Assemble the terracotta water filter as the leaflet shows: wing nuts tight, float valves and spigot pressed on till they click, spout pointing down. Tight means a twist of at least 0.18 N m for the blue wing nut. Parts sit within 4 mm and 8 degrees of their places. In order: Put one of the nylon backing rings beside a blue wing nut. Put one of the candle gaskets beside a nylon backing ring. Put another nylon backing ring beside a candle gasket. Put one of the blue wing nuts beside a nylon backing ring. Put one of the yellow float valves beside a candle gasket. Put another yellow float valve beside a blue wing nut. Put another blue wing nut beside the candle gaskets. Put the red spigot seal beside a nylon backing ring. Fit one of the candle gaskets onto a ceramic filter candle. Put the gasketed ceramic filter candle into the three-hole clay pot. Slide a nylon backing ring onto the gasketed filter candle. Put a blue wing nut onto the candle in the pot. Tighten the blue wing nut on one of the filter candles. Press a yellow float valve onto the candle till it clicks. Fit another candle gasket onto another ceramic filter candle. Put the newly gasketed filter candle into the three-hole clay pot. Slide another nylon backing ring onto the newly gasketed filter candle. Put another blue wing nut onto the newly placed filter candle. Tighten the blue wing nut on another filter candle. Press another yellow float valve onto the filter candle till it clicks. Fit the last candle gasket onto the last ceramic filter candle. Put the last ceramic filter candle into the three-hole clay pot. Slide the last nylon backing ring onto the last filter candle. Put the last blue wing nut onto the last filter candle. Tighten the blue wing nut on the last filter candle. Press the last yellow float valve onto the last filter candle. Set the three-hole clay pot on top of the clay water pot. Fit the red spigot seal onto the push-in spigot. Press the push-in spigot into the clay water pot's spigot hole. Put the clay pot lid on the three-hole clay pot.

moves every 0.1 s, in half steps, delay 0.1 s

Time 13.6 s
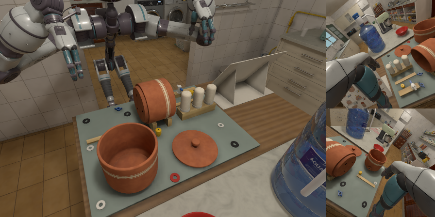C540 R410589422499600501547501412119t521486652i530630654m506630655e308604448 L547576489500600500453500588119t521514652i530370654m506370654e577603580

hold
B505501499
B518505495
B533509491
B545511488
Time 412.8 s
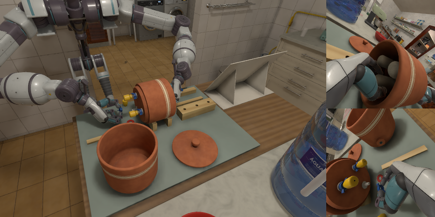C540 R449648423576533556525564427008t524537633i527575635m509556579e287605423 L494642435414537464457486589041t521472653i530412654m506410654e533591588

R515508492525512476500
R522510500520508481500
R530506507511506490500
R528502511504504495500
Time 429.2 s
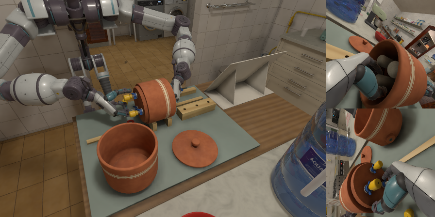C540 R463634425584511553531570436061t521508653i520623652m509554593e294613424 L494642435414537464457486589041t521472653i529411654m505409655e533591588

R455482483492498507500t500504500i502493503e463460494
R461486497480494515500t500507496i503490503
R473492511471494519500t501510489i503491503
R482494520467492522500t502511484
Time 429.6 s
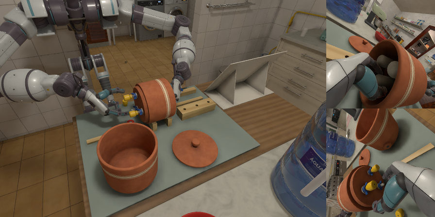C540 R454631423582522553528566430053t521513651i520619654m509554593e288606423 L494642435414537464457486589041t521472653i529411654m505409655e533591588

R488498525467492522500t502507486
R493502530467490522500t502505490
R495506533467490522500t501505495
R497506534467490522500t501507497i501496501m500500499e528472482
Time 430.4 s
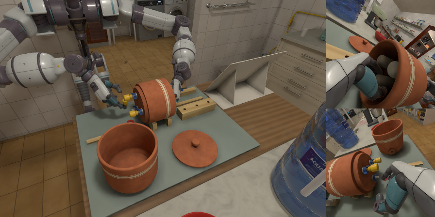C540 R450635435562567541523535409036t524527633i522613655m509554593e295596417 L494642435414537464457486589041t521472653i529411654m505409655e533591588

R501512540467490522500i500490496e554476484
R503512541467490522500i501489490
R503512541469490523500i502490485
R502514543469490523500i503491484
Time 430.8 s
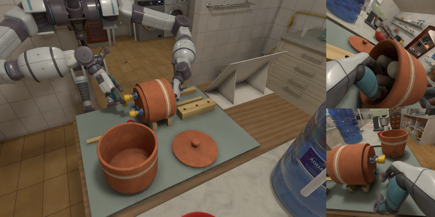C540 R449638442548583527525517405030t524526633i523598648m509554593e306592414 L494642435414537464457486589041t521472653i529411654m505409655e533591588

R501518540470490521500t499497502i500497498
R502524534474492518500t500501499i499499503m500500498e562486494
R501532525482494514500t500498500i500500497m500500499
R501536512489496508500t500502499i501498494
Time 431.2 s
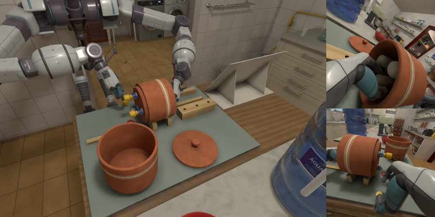C540 R449642449535593512530501405028t524526634i523594642m509554592e318590413 L494642435414537464457486589041t521472653i529411654m505409655e533591588

R500532504t500501500m500500501
Rt500499500i500501501
Rt501503499i501497498m500500499
Rt500501500i500499499m500500501
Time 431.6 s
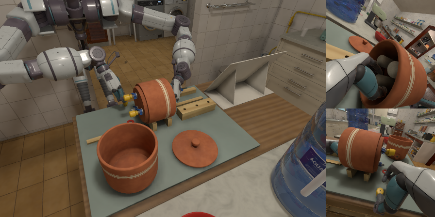C540 R449647449533594510531499405027t524526633i524592636m509554593e322592413 L494642435414537464457486589041t521472653i529411654m505409655e533591588

Rt500501500i500501500m500501500
R500512500i500499500m500500501
R500526500i500499500
R502538501e500516504
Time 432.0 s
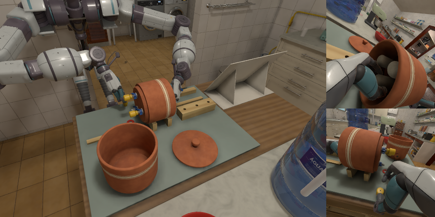C540 R449649449533594510531500405025t524527633i525591635m509555593e322592413 L494642435414537464457486589041t521472653i529411654m505409655e533591588

R503536499e500514504
R503534499e500514504
R500532500
R499522502 Lt501477494i500517496
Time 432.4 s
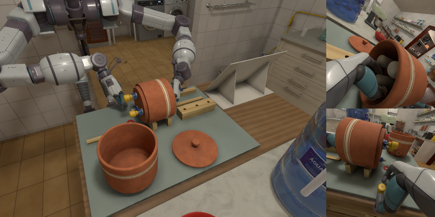C540 R449656449533594510531500405025t524527633i525590635m509554593e321596414 L494642435414537464457486589041t521472653i529411654m505409655e533591588

R499510502
hold
R500500500
hold
Rt500504500i500496500
Rt500505500i501495500
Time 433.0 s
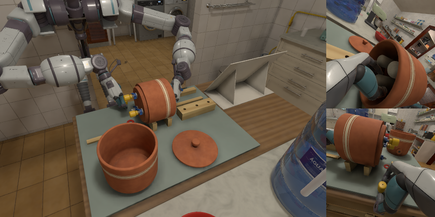C540 R449658449533594510531500405025t524527633i525590635m509554593e321598415 L494642435414537464457486589041t521472653i530411655m505409655e533591588

Ri501495500
Ri501495500
Rt500502500i500495500
Ri500495500
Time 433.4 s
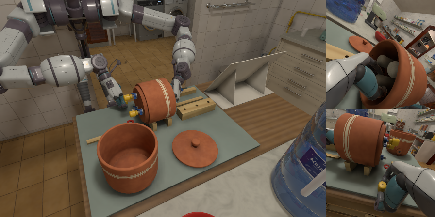C540 R449658449533594510531500405017t524532633i526583635m509554593e321598415 L494642435414537464457486589041t521472653i530411655m505409655e533591588

Rt500502500i500495500
Rt500503500i501495500
Rt500504500i501495500
Rt500502499i500497499m500500499
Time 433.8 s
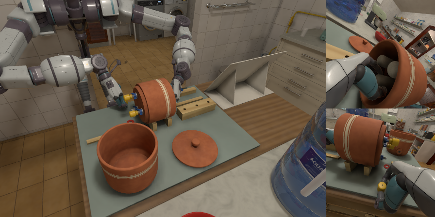C540 R449658449533594510531500405012t524534633i526578636m509554593e321598415 L494642435414537464457486589041t521472653i530411655m505409655e533591588

Rt501509496i502491495m500500496
Rt502515493i503486492
Rt502516493i503485492m500500496
Rt502517493i503484492m500500496
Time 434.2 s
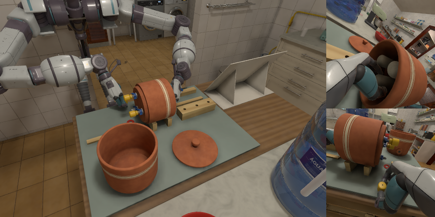C540 R449658449533594510531500405010t524536632i527577635m509554590e321598415 L494642435414537464457486589041t521472653i530411655m505409655e533591588

Rm500500496
Rm500500496
Rt502516494m500500496
R500494500
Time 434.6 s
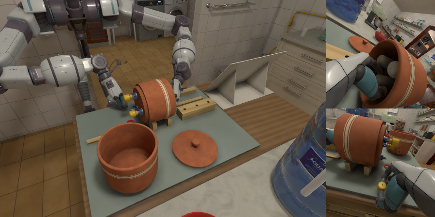C540 R449658449533594510531500405009t524536633i529577635m509554585e321598415 L494642435414537464457486589041t521472653i530411655m505409655e533591588

R500484500i501483492m500500496
R500464500
R500444500502502501500e504468491
R498444495510508498500m500501498e497470492
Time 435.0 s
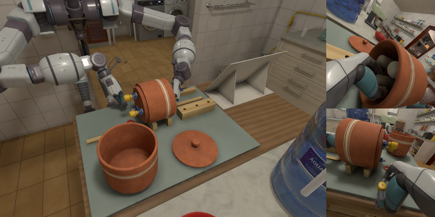C540 R449653449533594510531499405009t524536633i527577635m509554581e321596414 L494642435414537464457486589041t521472653i530411654m505409655e533591588

R497460488521516497500
R494480480529524496500
R492488474530526497500
R491494476530526497500
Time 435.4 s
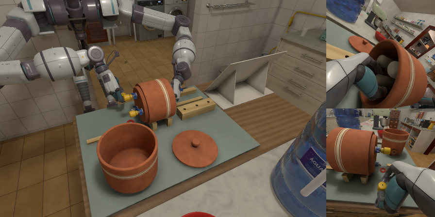C540 R448646447537591520519514403010t524536633i526577635m509555579e319593414 L494642435414537464457486589041t521472653i530411654m505409655e533591588

R493494477530526497500e477508502
R492494479531526495500e474508503
R493492477531526495500
R493494477530526497500
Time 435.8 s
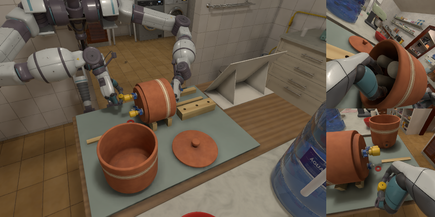C540 R447644442544584532502535406010t524536633i526577635m509555579e314596414 L494642435414537464457486589041t521472653i530411654m505409655e533591588

R492494479530526497500
R492496479530526497500
R492496479529526494500
R494496480529524494500
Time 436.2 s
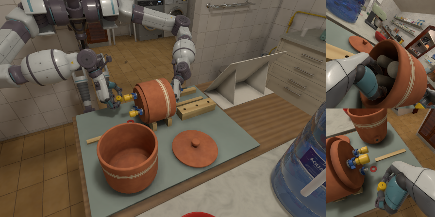C540 R446643438553575540486554417010t524536633i526577635m509555579e309599416 L494642435414537464457486589041t521472653i530411655m505409655e533591588

R494494480531524495500e480508506
R493496481530526497500
R492496481530526497500
R493496481531526495500
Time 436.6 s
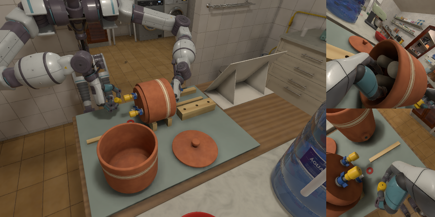C540 R445642434563564544474571435010t524536633i526577635m509555579e305601417 L494642435414537464457486589041t521472653i530411654m505409655e533591588

R494496480531526495500
R495498482530526497500
R496496480530526497500
R497498483531524495500
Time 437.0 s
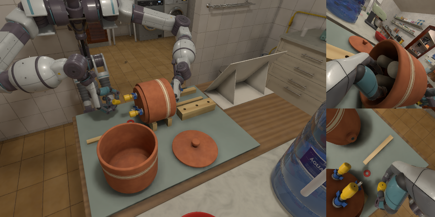C540 R444640430573552544466584457010t524536633i526577635m509555579e301605419 L494642435414537464457486589041t521472653i530411655m505409655e533591588

R498498481529524494500
R499500484531526495500e484514510
R499500484531526495500
R501502483531526495500
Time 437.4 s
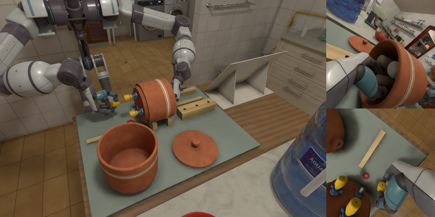C540 R445639426583540539464592484010t524536633i526577635m509555579e298609421 L494642435414537464457486589041t521472653i530411655m505409655e533591588

R503504484530526497500
R505502485529526496500
R507504486529526494500
R509508486531526495500
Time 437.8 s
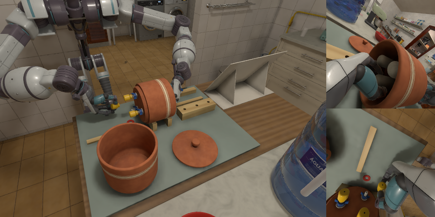C540 R446639423590530531466593510010t524536633i526577635m509555579e296613424 L494642435414537464457486589041t521472653i530411654m505409655e533591588

R511510485531524495500 Lt502477494m501510497
R514510489527522495500
R516510494520518494500e498510504
R518506500518514495500e492456479
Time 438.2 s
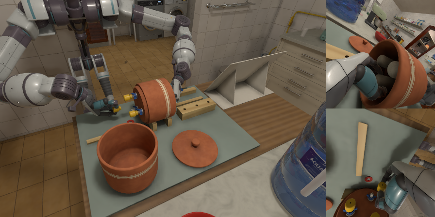C540 R448641419596521520473590535010t524536633i526577635m509555579e296618426 L494642435414537464457486589041t521472653i530411654m506410655e533591588

R520506500515512496500e489404457
R525502503510508498500e503382451
R524504509504504500500e516404461
R516500508e515446478
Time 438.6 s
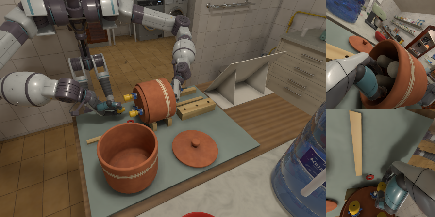C540 R453642420597517515478587545010t524536633i526577635m509555579e295604420 L494642435414537464457486589041t521472653i530411654m506409655e533591588

hold
hold
hold
hold
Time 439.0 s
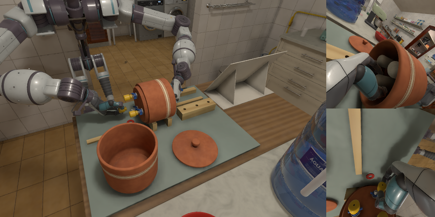C540 R454642420597518514478587545010t524536633i526577635m509555579e297597417 L494642435414537464457486589041t521472653i530411654m506410655e533591588

hold
R504502500
R507504499
R509506500
R511504501
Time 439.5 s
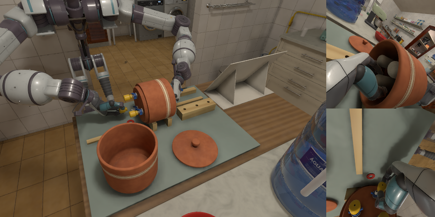C540 R455643420597518514478587545010t524536633i526577635m509555579e298597417 L494643435414537464457486589041t521472653i530411654m506410655e533591588

R511504501
R512504499
R510506498
R510506498
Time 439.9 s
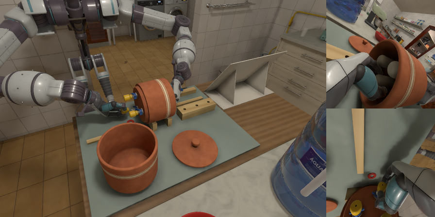C540 R458644420597518514478587545010t524536633i526577635m509555579e300598417 L494642435414537464457486589041t521472653i530411654m506410655e533591588

R509504500
R511504501
R508502502
R508502502
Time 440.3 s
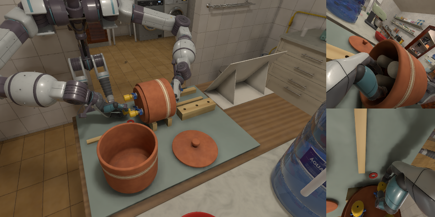C540 R460645420597518514478587545010t524536633i526577635m509555579e302599417 L494642435414537464457486589041t521472653i530411654m506410655e533591588

R507500503
R507500503
R507500503
R505498503e506490496
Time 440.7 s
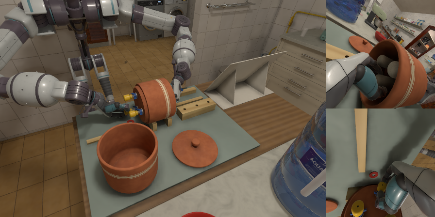C540 R461645420597518514478587545010t524536633i526577635m509555579e303599417 L494642435414537464457486589041t521472653i530411654m506410655e533591588

R506498505e505484494
R507500503e505484494
R500500500e499504502 L500498500
hold
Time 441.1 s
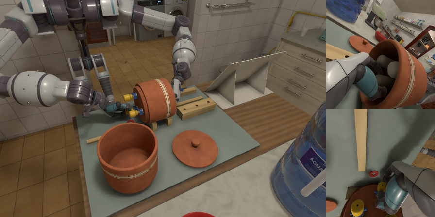C540 R462645421597518514478587545010t524536633i526577635m509555579e305597416 L494642435414537464457486589041t521472653i530411654m506410655e533591588

hold
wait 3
R501500503
R503500504 L497498501
R505500503e506490496 L496498500
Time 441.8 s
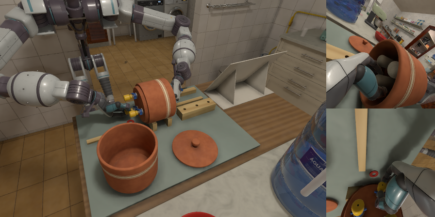C540 R462645421597518514478587545010t524536633i526577635m509555579e304598416 L494642435414537464457486589041t521472653i530411654m506410655e533591588

R505500503e507486494 L495498497
R505500503e507486494 L493498497
R507500503e509492495 L490500498t503475494m500510497
R509500504e511492496 L488500497
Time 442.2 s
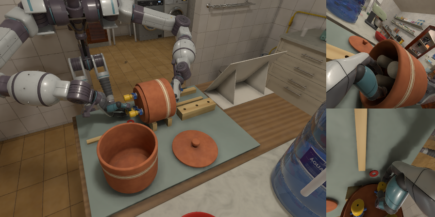C540 R462645421597518514478587545010t524536633i526577635m509555579e305596416 L494642435414537464456486589041t521472653i530412654m506410655e533591588

R511500505e511492496 L486500496
R513500506e513490495 L485500495
R514500509 L485500495t504474494i500517496m501510497
hold
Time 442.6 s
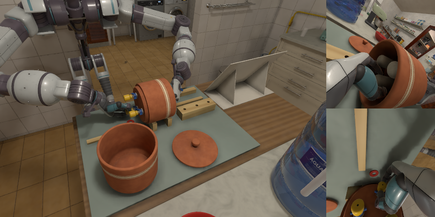C540 R463645421597518514478587545010t525536632i526577635m509555579e305594415 L494642435414537464456486589041t520472653i530412654m505410655e533591588

hold
R514498507 L481500493
R518498509e518492495 L479500492
Lt504473493
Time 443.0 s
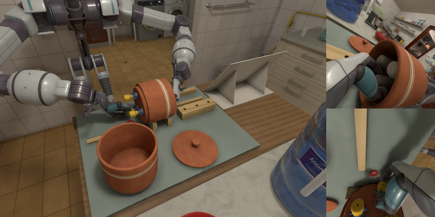C540 R463645421597518514477587545010t525536632i527577634m509555579e306594415 L494642435414537464456485589041t520472653i530412654m505410654e533591588

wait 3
R513500506 L483500494t504472492
R509500504 L486500496i500518495
R505500503 L488500497
R502500501 L490500498
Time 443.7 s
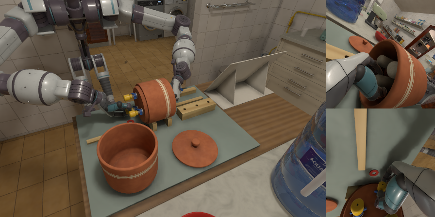C540 R463645421597518514478587545010t525536632i527577634m509555579e306593414 L494642435414537464456485589041t520472653i530412654m505410654e533591588

R500500500 L494500499
R498500499 L496500500t504471492m501511497
R495500497 L499500502
R493500497 L501500503
